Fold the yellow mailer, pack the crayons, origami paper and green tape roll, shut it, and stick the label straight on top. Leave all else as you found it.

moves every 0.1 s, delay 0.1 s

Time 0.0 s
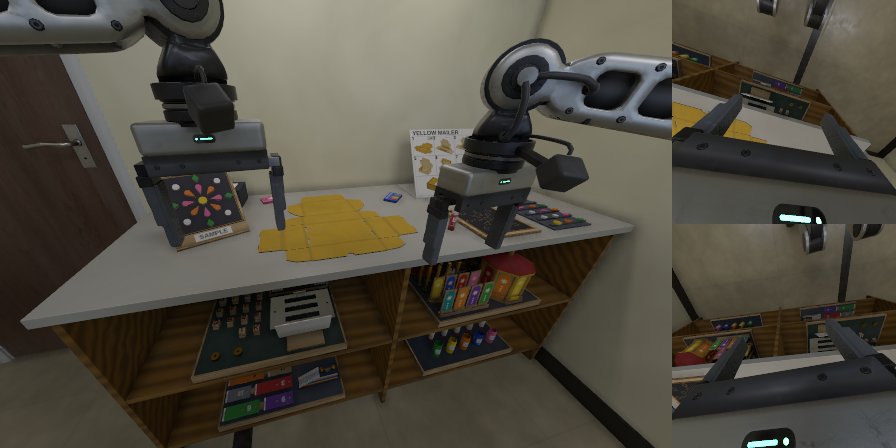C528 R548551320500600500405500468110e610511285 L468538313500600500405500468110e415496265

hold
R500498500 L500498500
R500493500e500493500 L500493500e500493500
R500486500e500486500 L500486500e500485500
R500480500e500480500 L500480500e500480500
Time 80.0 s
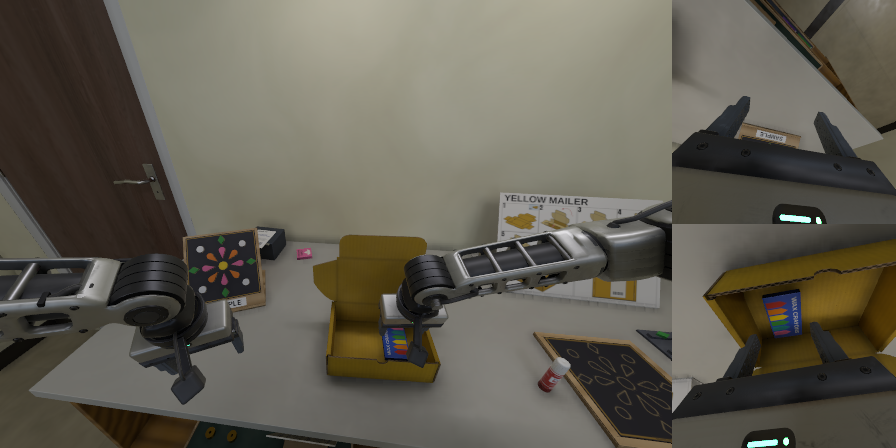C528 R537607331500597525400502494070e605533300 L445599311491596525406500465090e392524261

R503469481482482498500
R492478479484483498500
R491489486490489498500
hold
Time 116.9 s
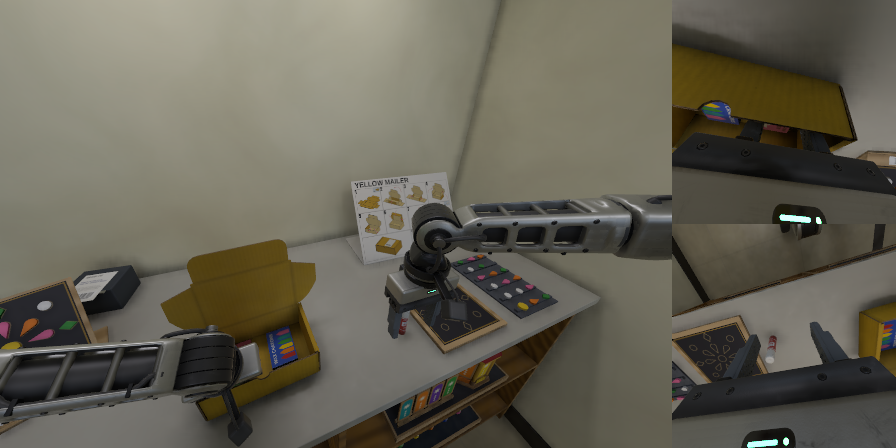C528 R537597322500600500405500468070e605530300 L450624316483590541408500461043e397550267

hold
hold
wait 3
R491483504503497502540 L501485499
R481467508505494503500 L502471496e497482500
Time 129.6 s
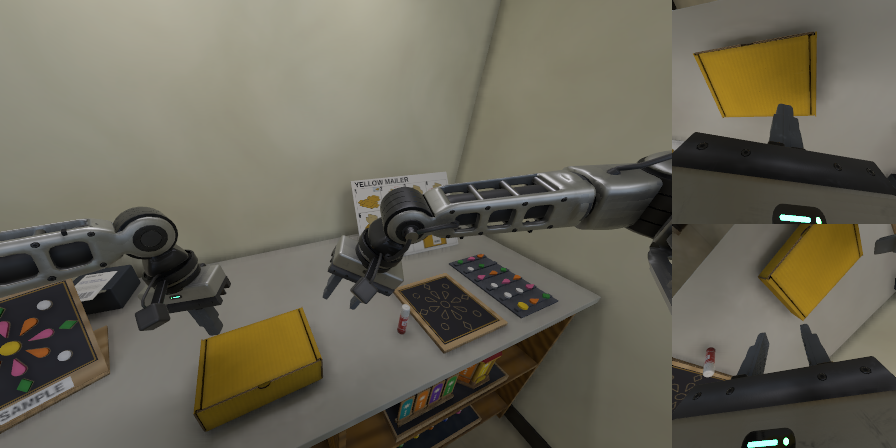C528 R506583334458588521412455515045e599525304 L441593315517598507402518495000e386533256

R535494549497521510500 L459493454505495498500e466500436
R534494549497521511500 L459495454504495498500e472502432
R532495546497520510500 L462496457504496499500
R520497529498513506500 L476498473
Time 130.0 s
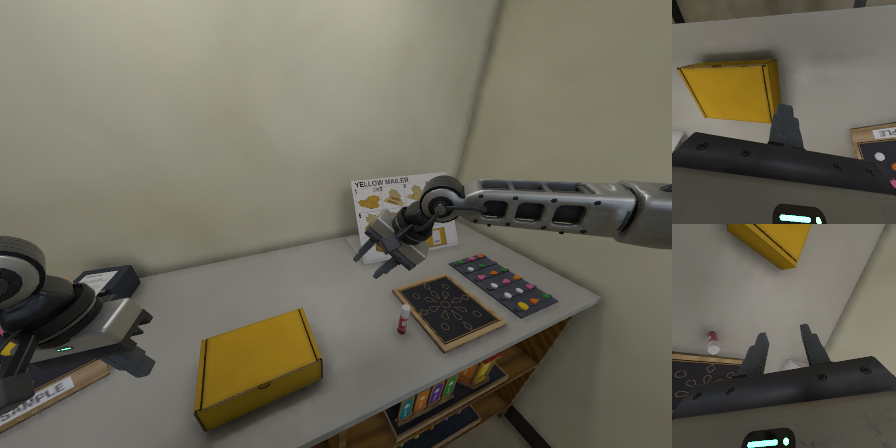C528 R521580354453583530429444542045e607530297 L425590296519597516403521490000e374533228

R507499511 L491499490
hold
hold
hold
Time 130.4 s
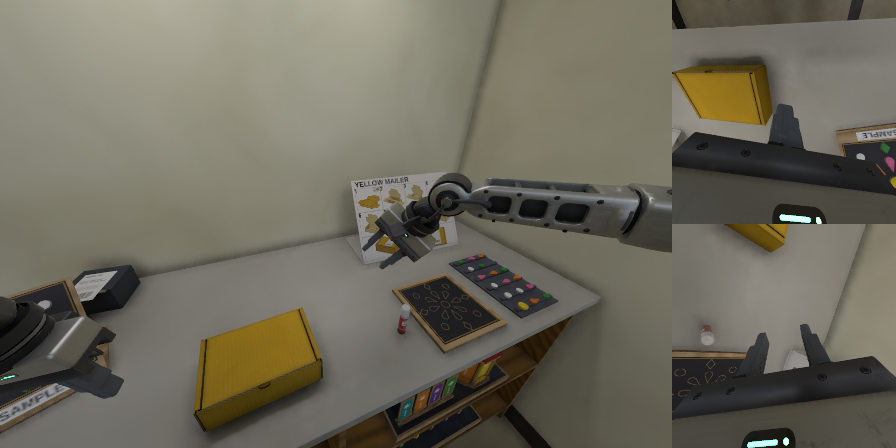C528 R523580357452582532432443546045e607530297 L422590294519597516403520490000e373533224

hold
R499500499 L499500500
hold
hold
L499500500
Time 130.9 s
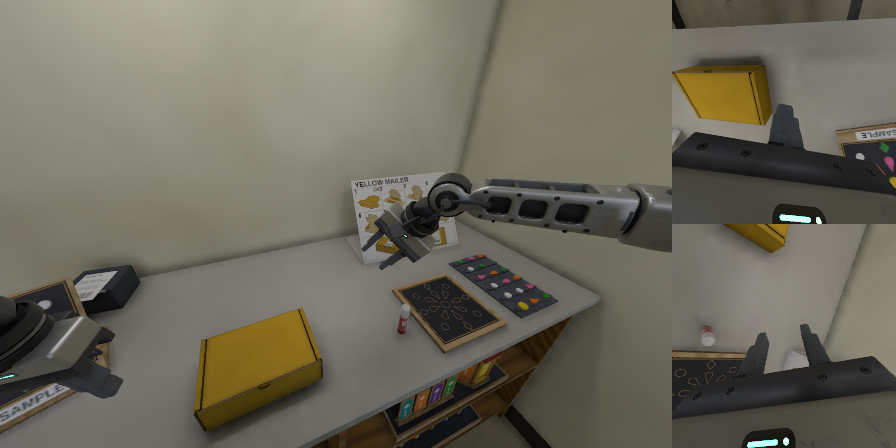C528 R523580356453582532432443545045e607530297 L422590294519597516403520490000e373533224

hold
hold
B499500503
B495500511
B490500522
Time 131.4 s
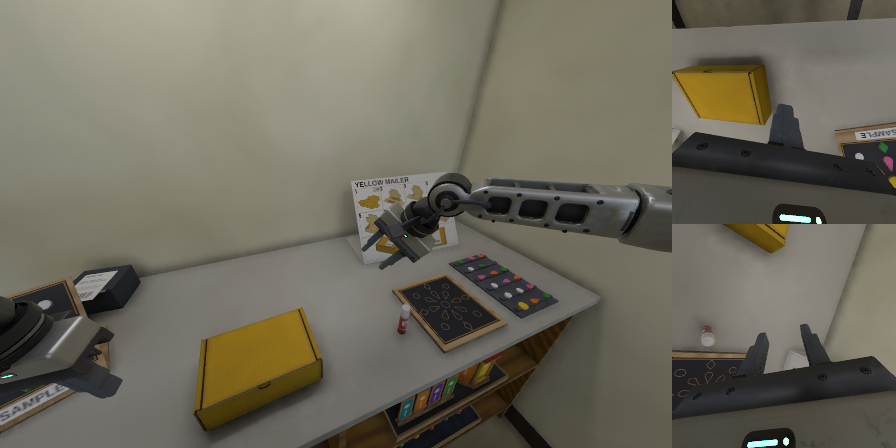C528 R522580356453582532432443545045e607530297 L422590294519597516403520490000e373534223

R499499499 L500500498 B485500534
B480499545
L499500499 B475499555
B472498563
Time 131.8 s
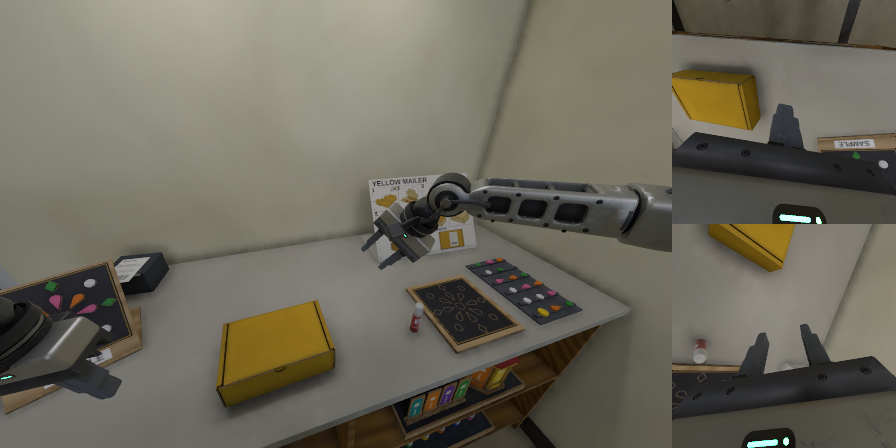C528 R522580356453582532432443546045e606530298 L422590294519597516403520490000e374534219

R499500499 L500500499500499500500 B469498569
R499500500 L500500500 B467498574
B465498578
B465497580
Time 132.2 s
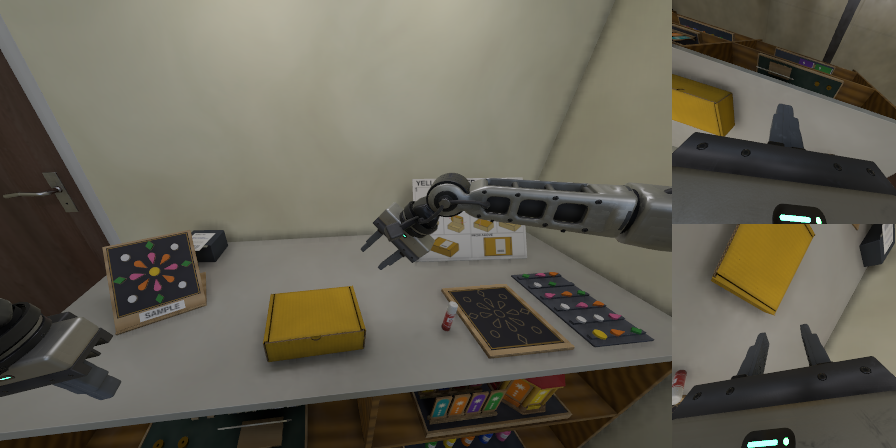C528 R522580356453582532432443546045e605530299 L422590293519597516403520489000e374534218

B465497579
B467497576
B468498572
B471498566
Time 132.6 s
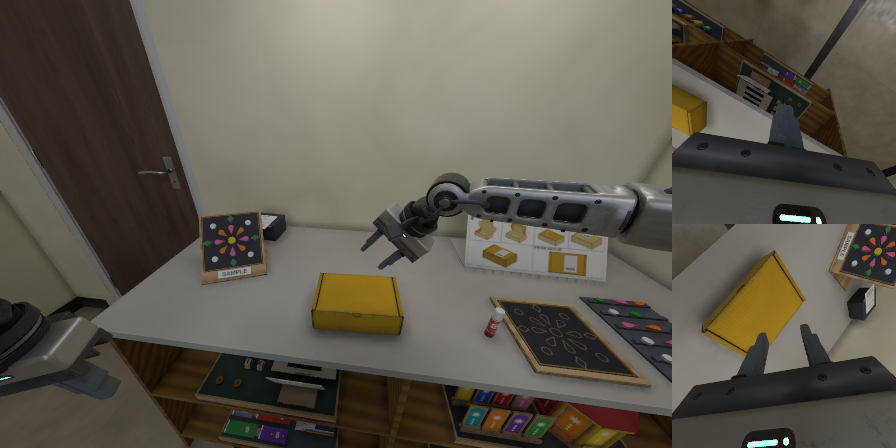C528 R522580356453582532432443546045e605530299 L422590294519597516403521489000e374534219

B474499558
B479499549
B483499539
R501500500 B488499528
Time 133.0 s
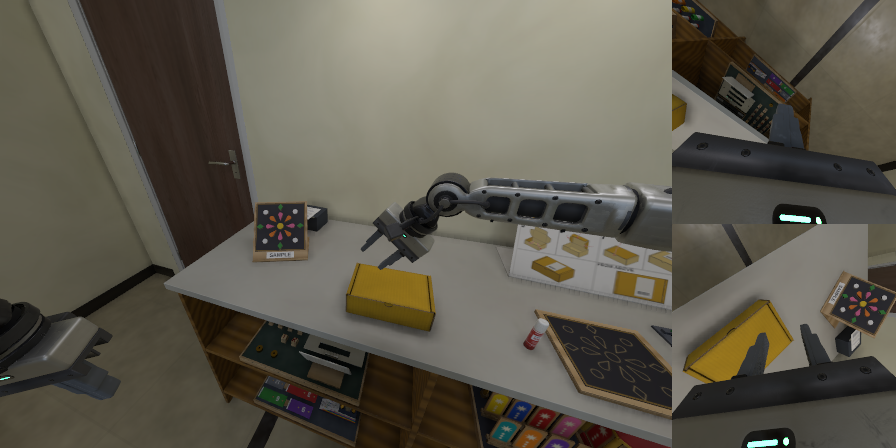C528 R522580356453582532432443545045e606530298 L422590294519597516403521489000e373534221

L501500501 B493500516
R502500501 L501500502500501500500 B500500506
R501501501 B510500501
B522500502
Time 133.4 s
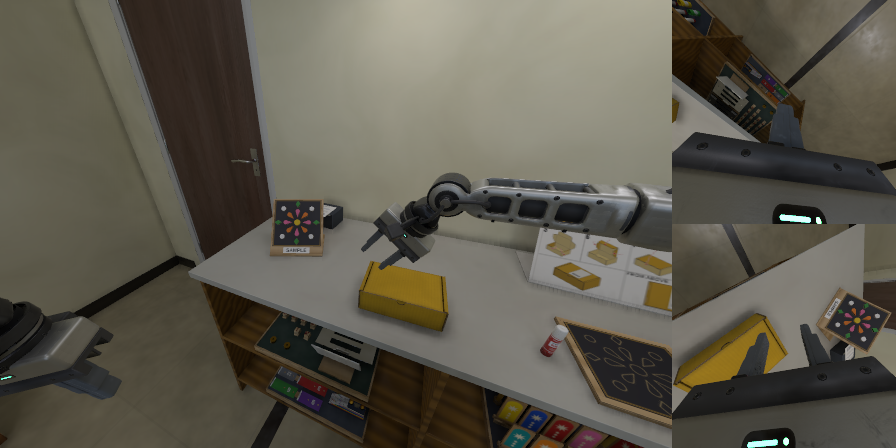C528 R522579356453582532432443545045e607530298 L422590294519597516403521490000e373534225

L500501501 B535501504
B546501506
B555500507
B561500508
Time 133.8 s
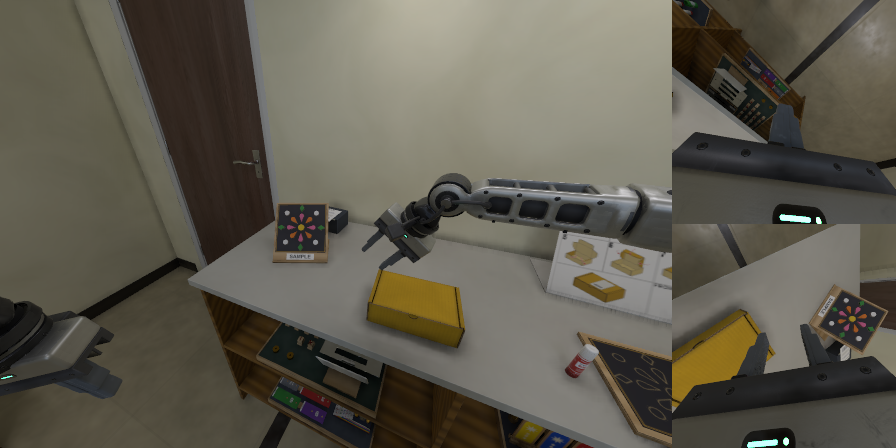C528 R522580356453582532432443545045e606530301 L422590294519597516403521490000e372534227

B564500509
B564501509
B561501508
B555501507
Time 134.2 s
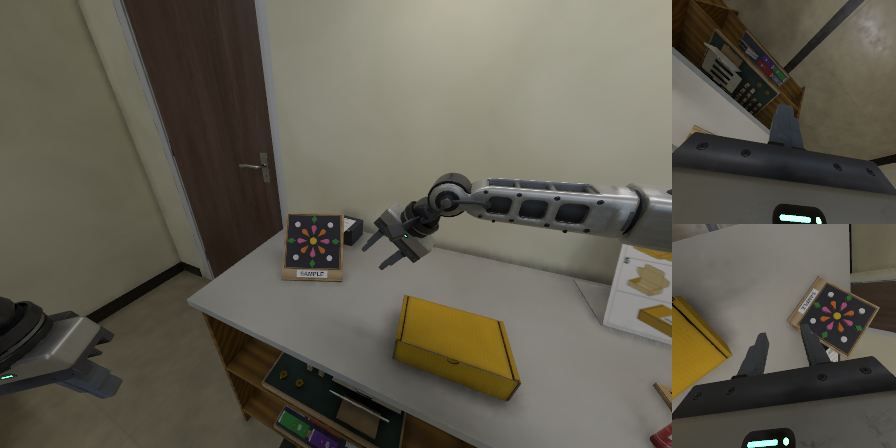C528 R522580356453582532432443546045e606530300 L422590294519597516403521490000e372534227

B547500506
B536500505
B524500504
B511500502
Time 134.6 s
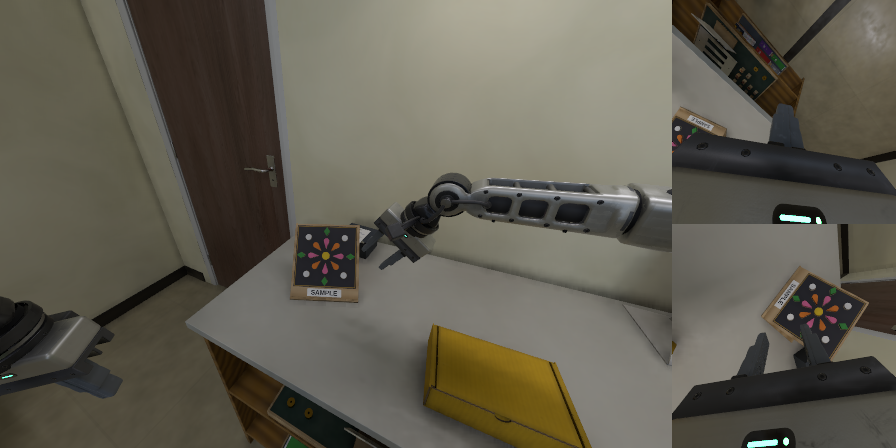C528 R523580356453582531432443546045e607530298 L422590294519597516403521490000e373534224

hold
hold
hold
hold
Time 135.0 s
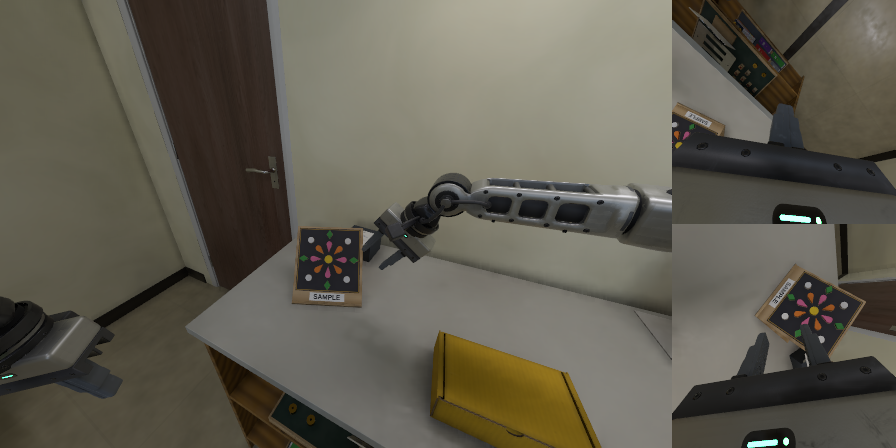C528 R522580356453582532432443545045e607530297 L422590294519597516403521490000e373534224

R511505517502508509500
R522511534504516517500
R525516542505519521500
R520516544506519521500
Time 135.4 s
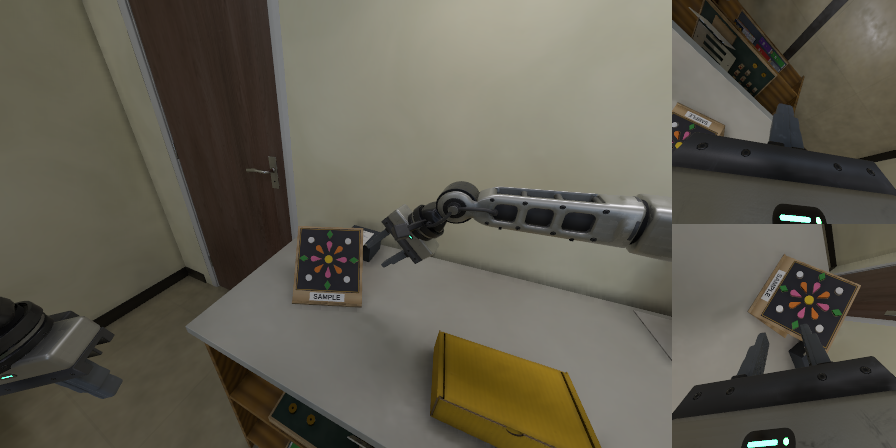C528 R528583365446573542449432552045e611535293 L422590294519597516403521490000e373534224

R515518544506519521500
R511520544506519520500
R504517535505515516500
R498513524503510512500
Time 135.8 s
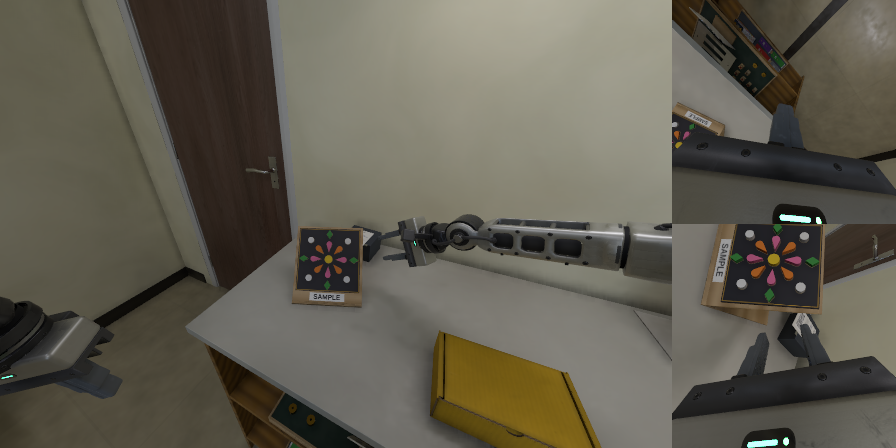C528 R534591384442551563486417554045e608540296 L422590294519597516403521490000e373534224

R496511519502508510500
R496511519503508509500
R496512519503509509500
R494512519503509510500
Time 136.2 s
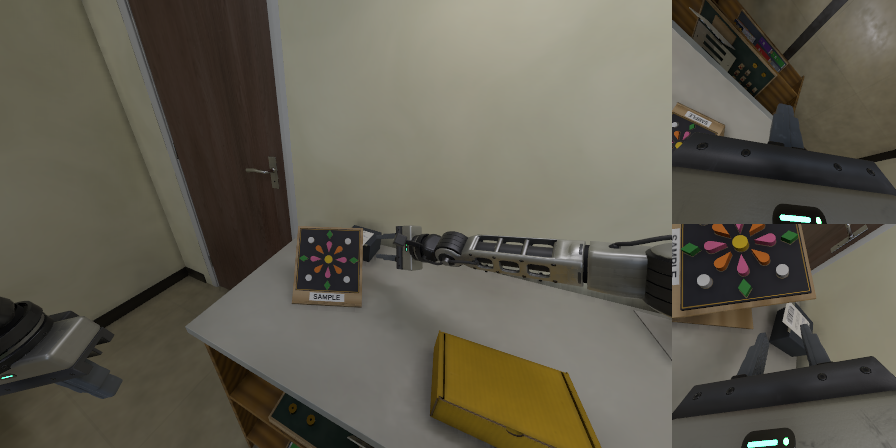C528 R532595392443540572505414551045e605554298 L422590294519597516403521490000e373534224

R493512518502509510500
R492512518502509510500
R494511516503509509500
R497508509502506505500
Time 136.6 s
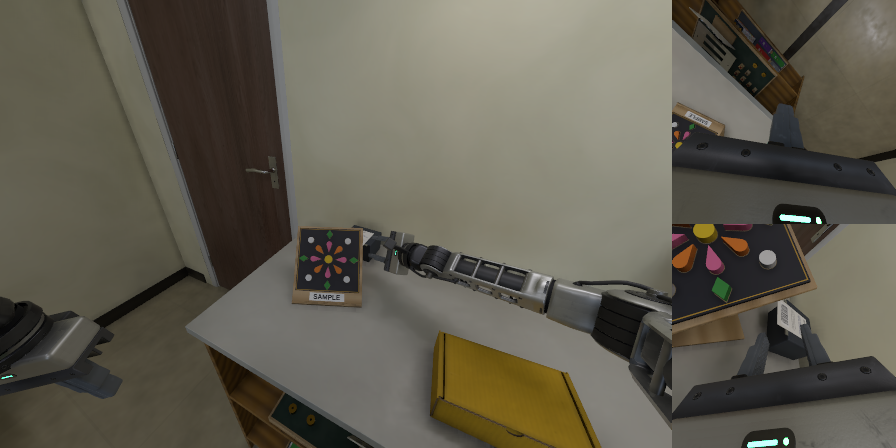C528 R529601400448530580524415547045e597572297 L422590294519597516403521490000e373534224

R500502503
hold
hold
hold
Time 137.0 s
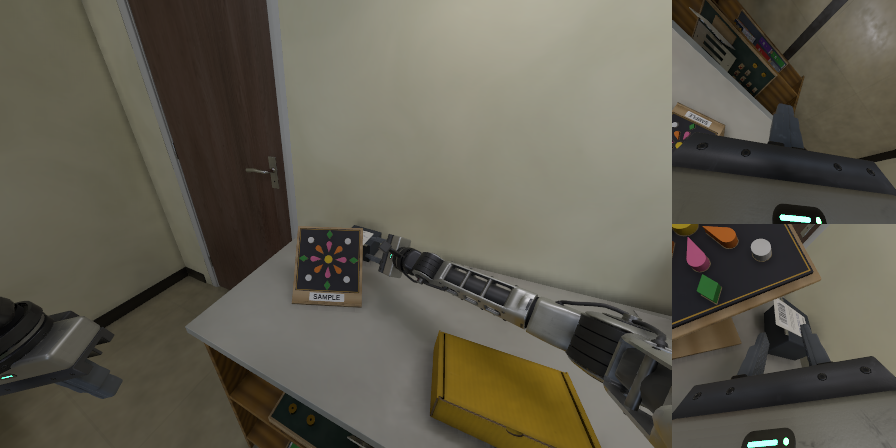C528 R529602401450527582528415545045e595575297 L422590294519597516403521490000e373534224

hold
hold
R500499500
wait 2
R499501502
R490506515
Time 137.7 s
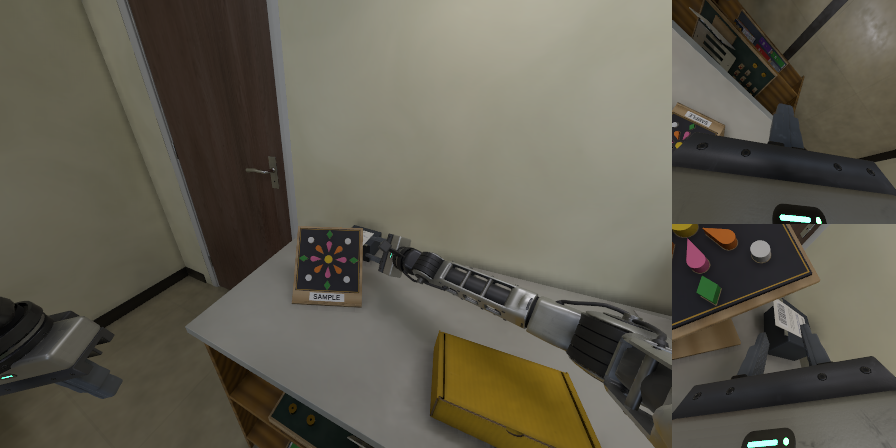C528 R529602401450527582528415545045e595575297 L422590294519597516403521490000e373534224

R481511529500501500500
R478512533
R482510528500500500485
R491503517
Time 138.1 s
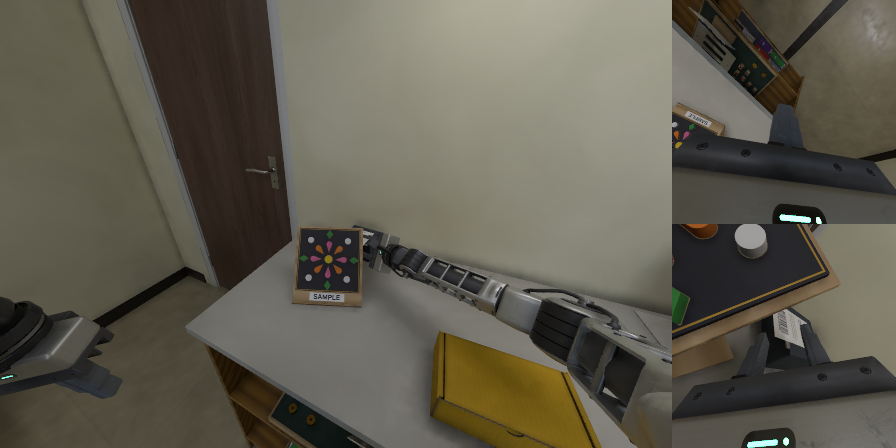C528 R522606412450527582528415545045e582573307 L422590294519597516403520490000e373534224

R499497506500501500460
R503496500499501500470
R503497499
hold
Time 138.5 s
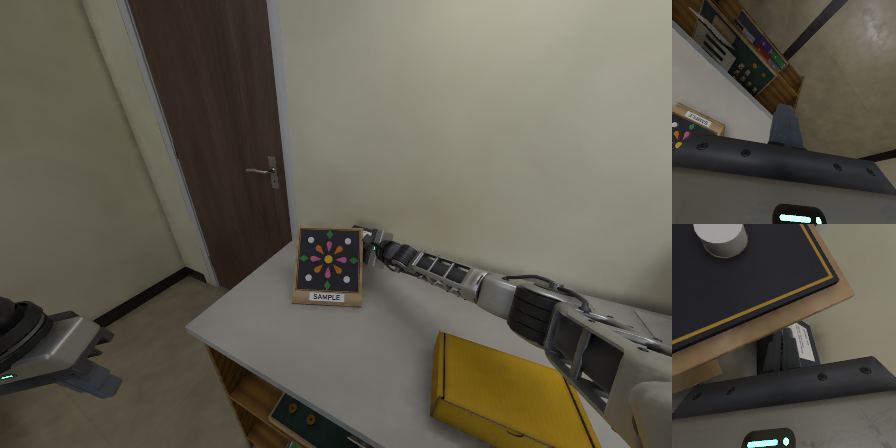C528 R521605415451527583528415545000e581571308 L422590294519597516403521490000e373534224

hold
hold
hold
hold
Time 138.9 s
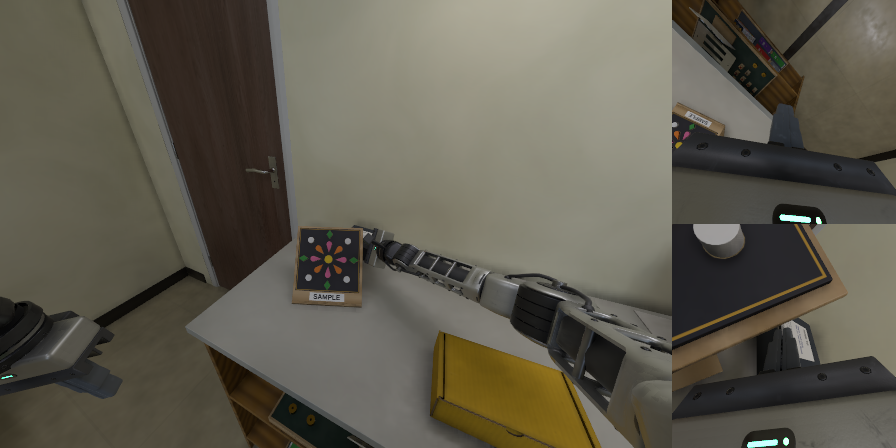C528 R521605415451528583528415545000e581571308 L422590294519597516403521490000e373534224

hold
hold
R501501500
hold
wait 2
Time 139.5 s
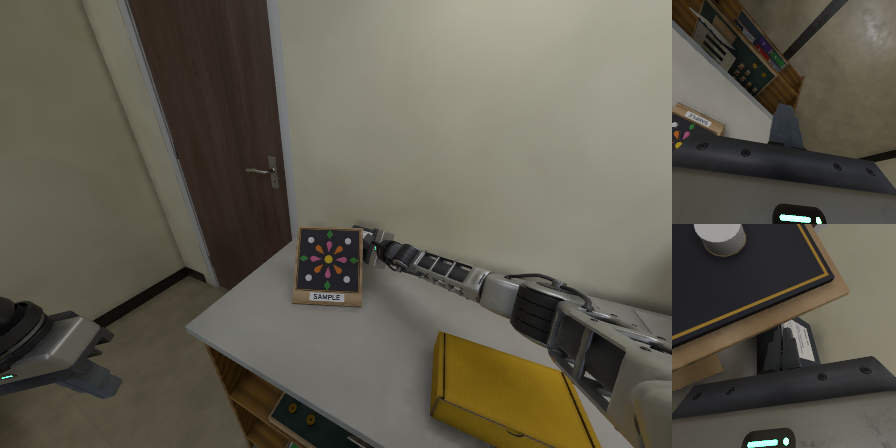C528 R521605415451528583528415545000e581571308 L422590294519597516403521490000e373534224

R502491503
R504481506
R507470509
R508465509
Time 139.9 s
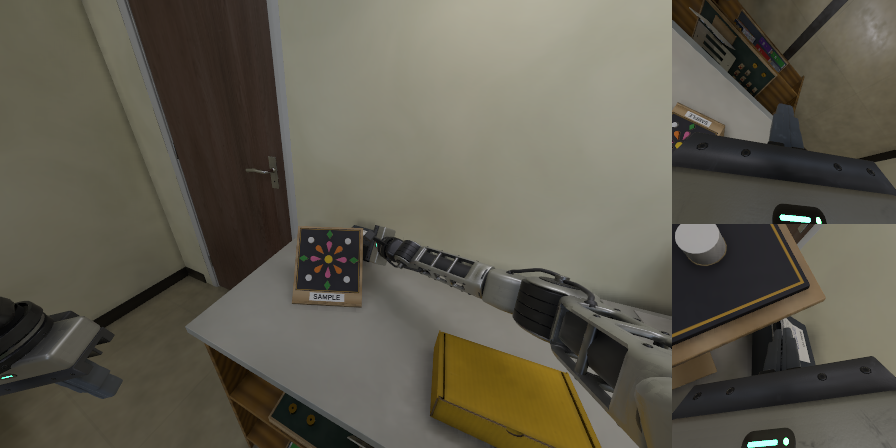C528 R522600417451528583528415545000e583565310 L422590294519597516403521490000e373534224

R510458505498502498500
R513453497496505496500
R520452486494507497500
R529453477493509499500
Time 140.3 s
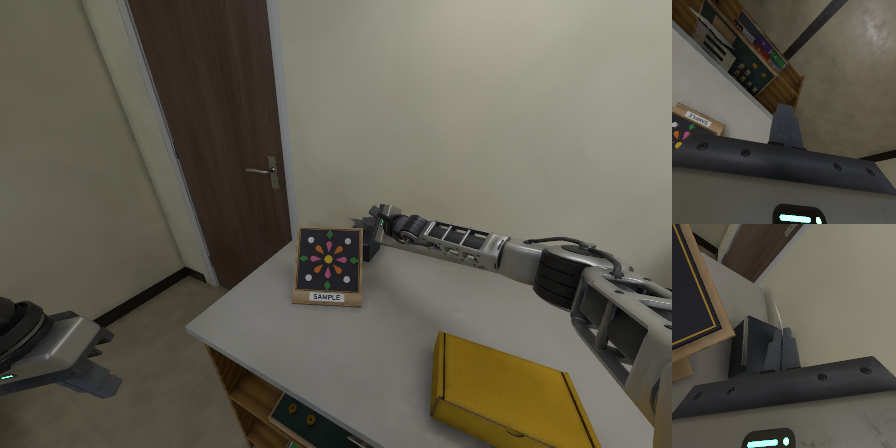C528 R527582417456532584528416547000e591553310 L422590294519597516403521490000e373534224

R533459467491508499500
R532465457489505499500
R520471447489496500500
R505475441489488502500
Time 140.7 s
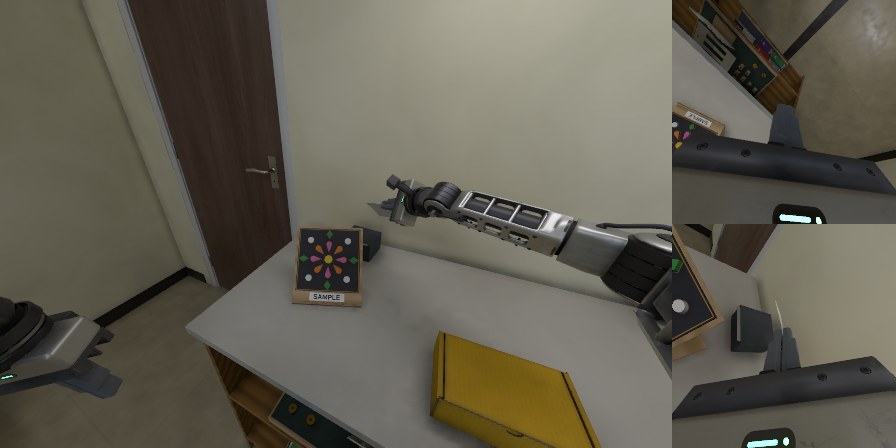C528 R540565401464544582531423555000e607544298 L422590294519597516403521490000e373534224

R490481439489484503500
R478486440490483503500
R465494444490482504500
R457500448489482504500
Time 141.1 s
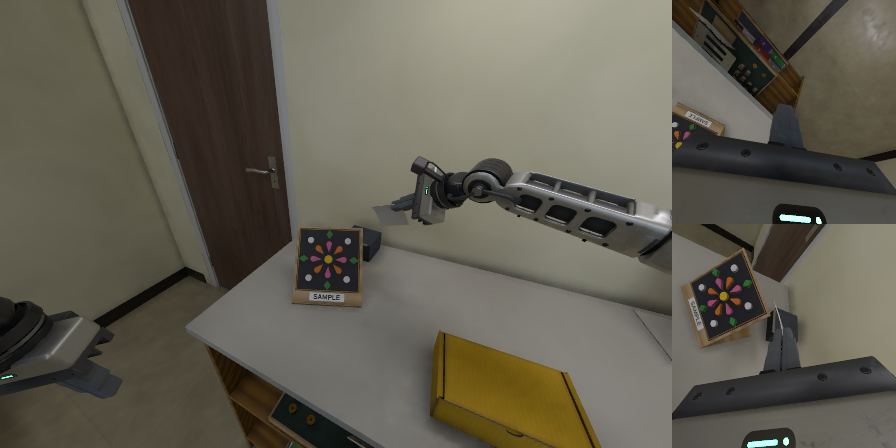C528 R535558376446553565520433572000e614540289 L422590294519597516403521490000e373534224

R450506455489483503500
R445510460489483503500
R442514465489483504500
R446514470490484504500
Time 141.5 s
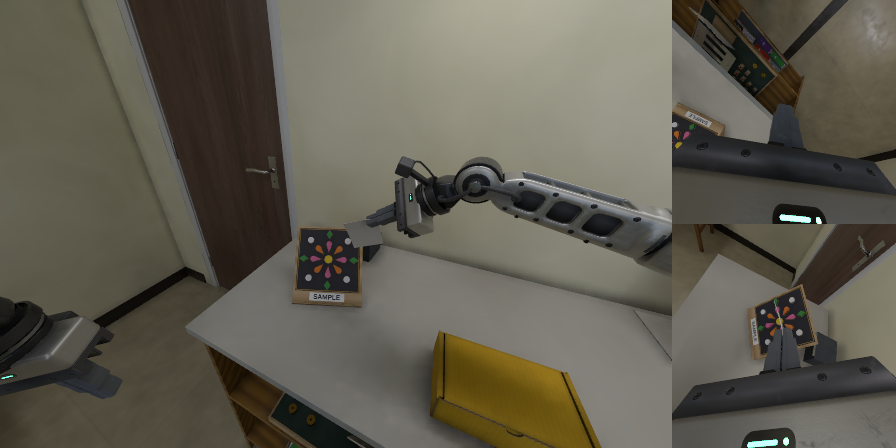C528 R513561357430559540503447585000e609542296 L422590294519597516403521490000e373534224

R466509482494490502500
R488503494
hold
hold
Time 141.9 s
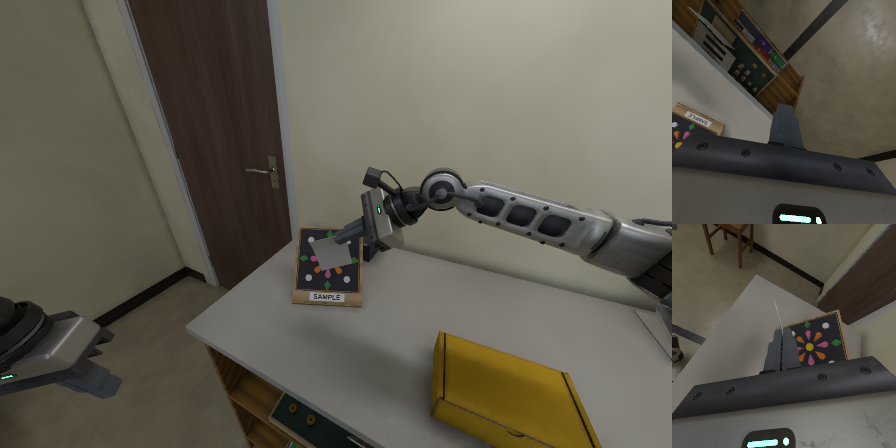C528 R501564351424559527494453588000e605544300 L422590294519597516403520490000e373534224

hold
R500500500
B499500498
B499500491
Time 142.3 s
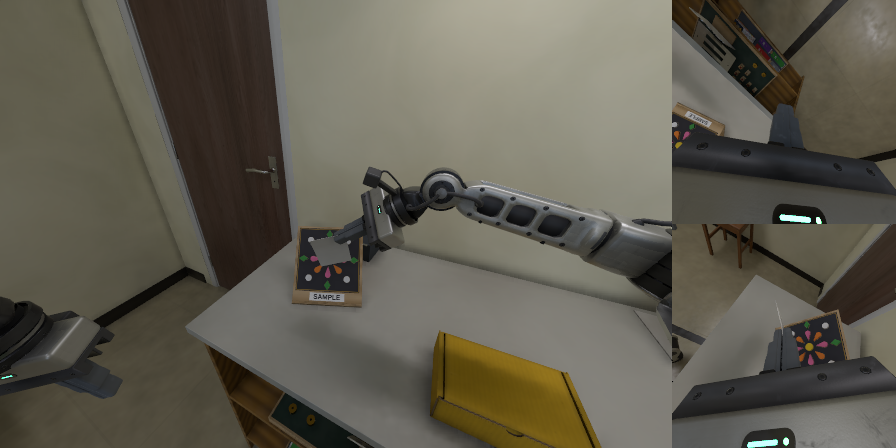C528 R501564351424559527494453588000e605544300 L422590294519597516403521490000e373534224

B500500481
B501500470
R501500501 L501500501 B500500460
B500500452
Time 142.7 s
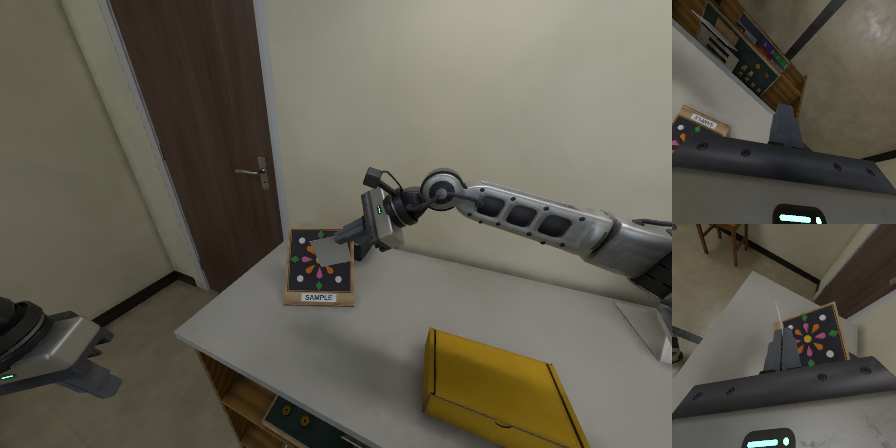C528 R502564351424559527494453588000e606544298 L422590294519597516403521490000e373534226

B500500444
R501500500 B500500436
B500500430
L501500500 B500500426
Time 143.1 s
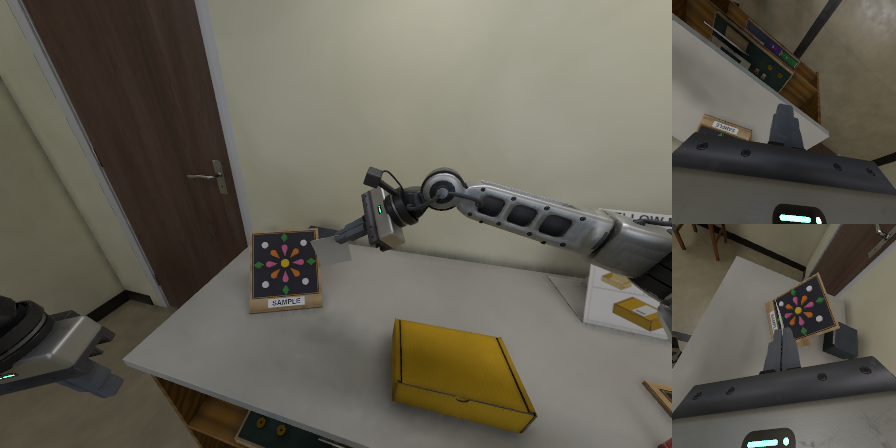C528 R502564351424559527494453588000e607544297 L422590294519597516403521490000e374534228

B500500422
B500500419
B500500418
B500500419
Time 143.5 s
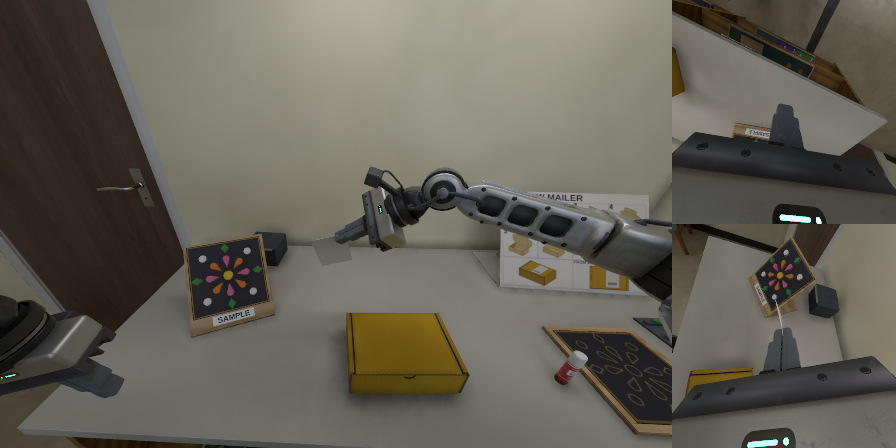C528 R502564351424559527494453588000e607544297 L422590294519597516403521490000e374534228

B500500421
B500500424
B500500428
B500500433
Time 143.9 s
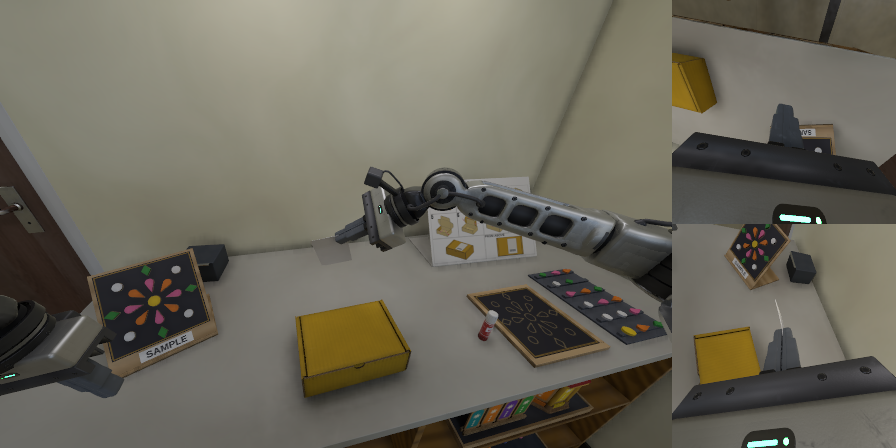C528 R502564351424559527494453588000e607544297 L422590294519597516403521490000e373534228

B500500439
B500500447
B500500456
R499500500 L499500500 B500500465
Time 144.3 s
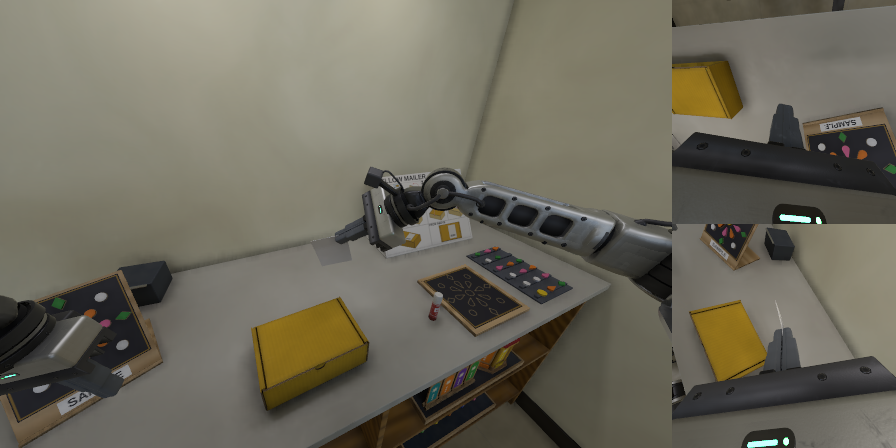C528 R502564351424559527494453588000e606544299 L422590294519597516403520490000e373534226

B500500475
R499500500 B500500485
R498500500 L499500499
hold
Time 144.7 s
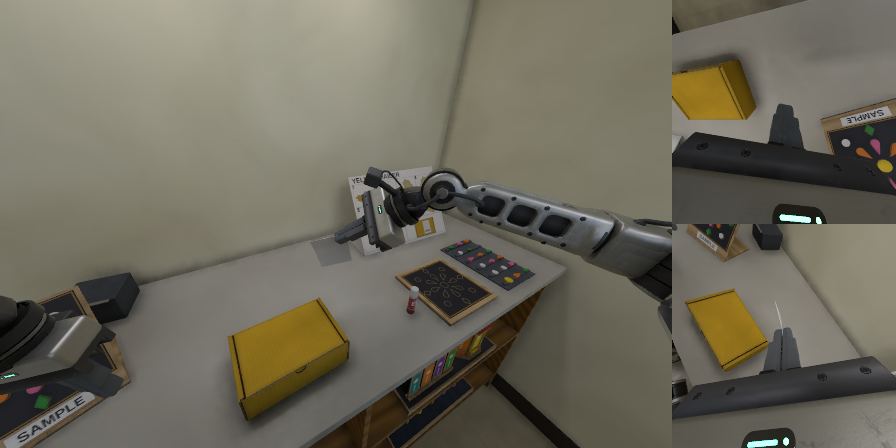C528 R502564351424559527494453588000e605544300 L422590294519597516403520490000e373534224

hold
hold
R489507487503494504500 L510501511499500498500
R477514473506487508500 L519502522499501496500
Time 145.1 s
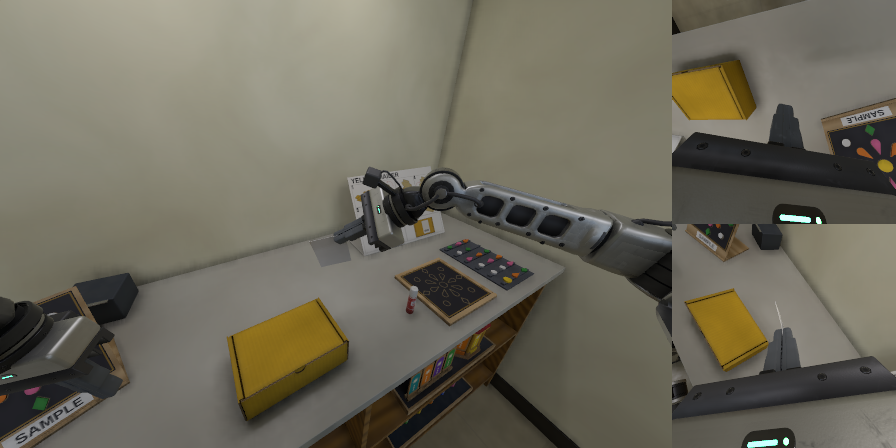C528 R501564351424559527494452588000e605545300 L422590294519597516403521490000e374534226

R473520469506484510500 L524503527498501495500
R473521470507484510500 L524503526498501495500
R474524471507484510500 L524504525498501495500
R475526472507484510500 L524505524499501495500
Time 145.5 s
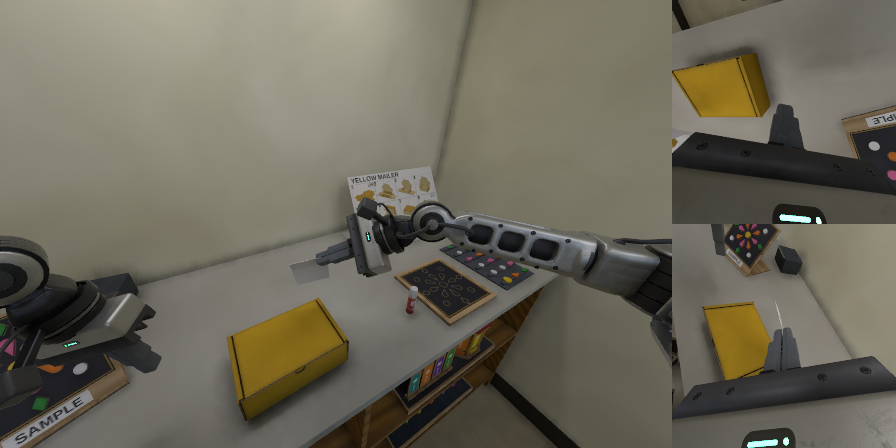C528 R489572338412545513482442580000e603553301 L432591305526596513404527490000e378534241

R478530477507484510500 L525506524499501495500e514502530
R481533481506485509500 L525507524499501495500e515502529
R489533488504491506500 L525508523499501495500
R497530493 L526508522499501495500
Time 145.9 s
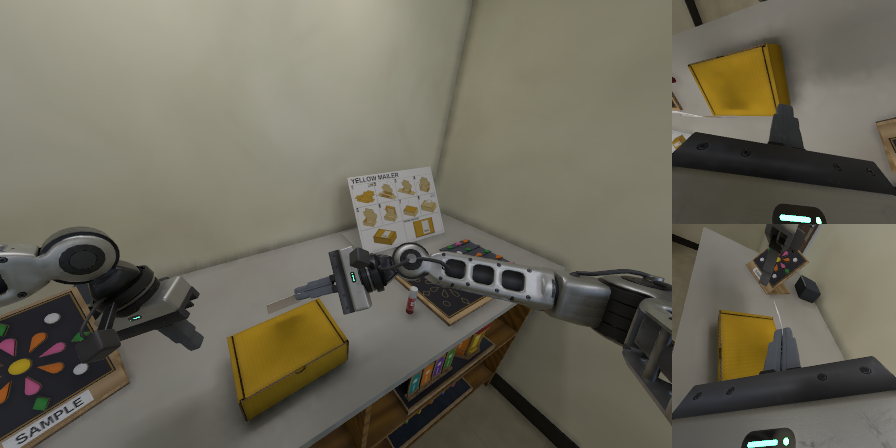C528 R480586328405532496474433569000e598567300 L443594315533594510406534491000e384536253

R503522493498499498500 L526509521498501495500
R506518492494500496500 L526510521498501495500
R506516492492500495500 L526511521499501495500
R504516493492500495500 L527512519499501495500
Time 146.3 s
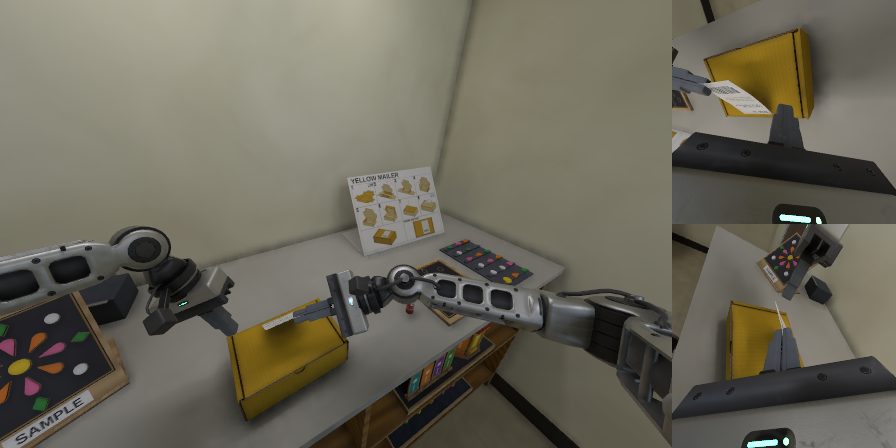C528 R482595325406534494472437572000e598569298 L454598325540591507409541492000e392541263

R503515496492500495500 L527513518499501495500
R502514497494500496500 L525512517499501496500e520509517
R501508498497500498500 L516508510499501497500e514504512
R500503499
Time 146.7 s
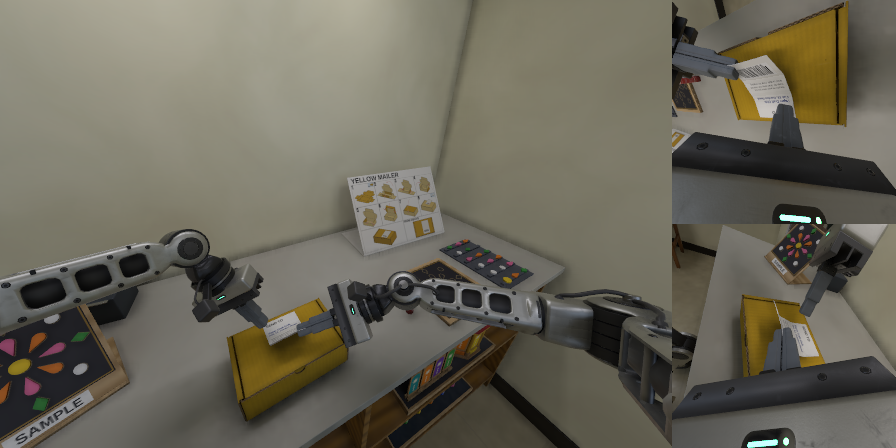C528 R483601323408539490468446578000e598569298 L465603332546589504412546492000e400545271

hold
L499499500
hold
hold
R500500501
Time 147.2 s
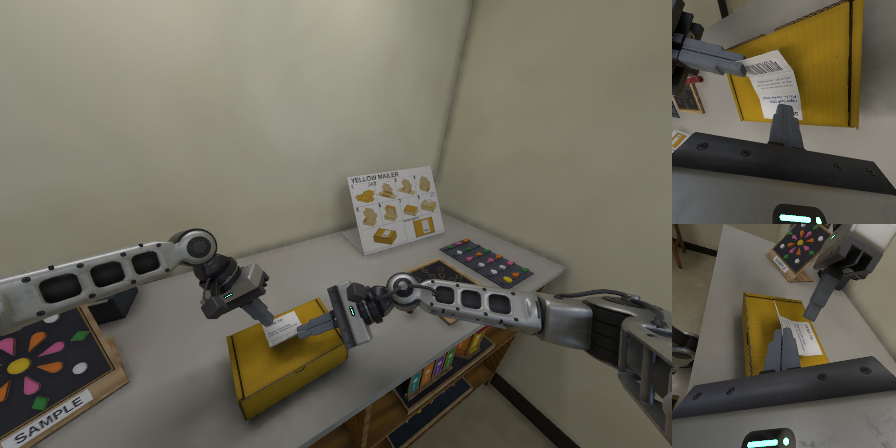C528 R483601323409539490468446578000e598569299 L466603332547588504412547492000e400544271

R499500501
hold
hold
hold
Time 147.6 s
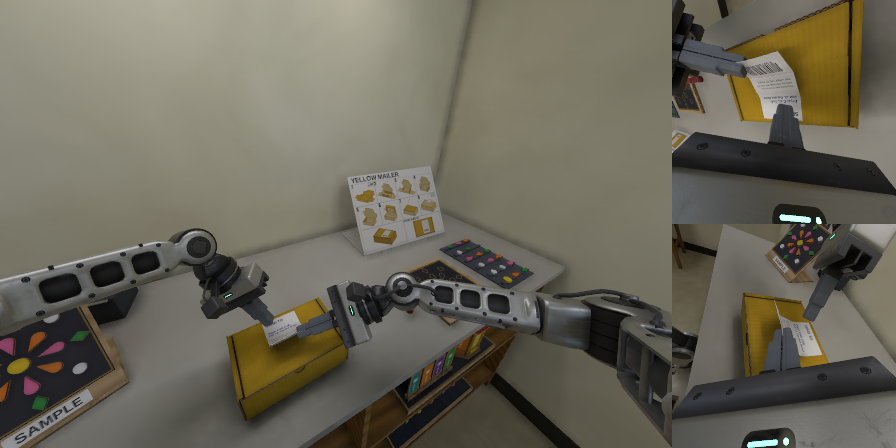C528 R482601324409539490468446578000e597569299 L466603332547588504412547492000e400544271

R501499499 L510508505
R501499498 L518516510500499500500
R501500498 L517519508
L509516504
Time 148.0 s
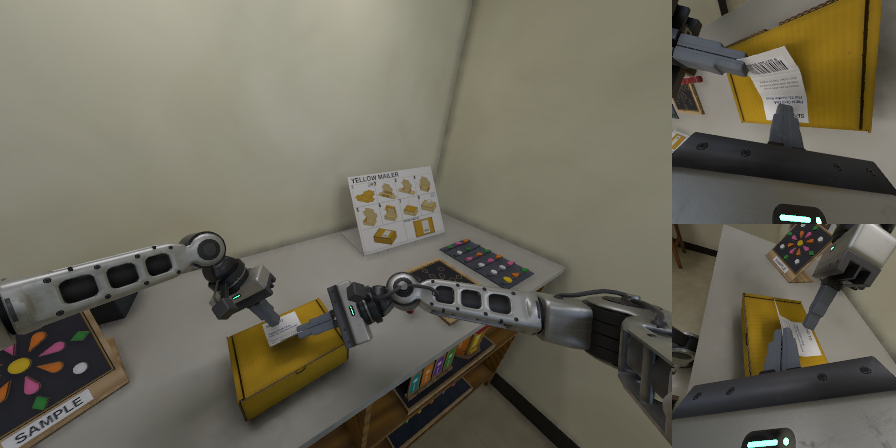C528 R483601323408539490468446578000e598569298 L470607334547588504412547492000e405547274

L503509501
R500500499499500500514 L501507501
hold
hold
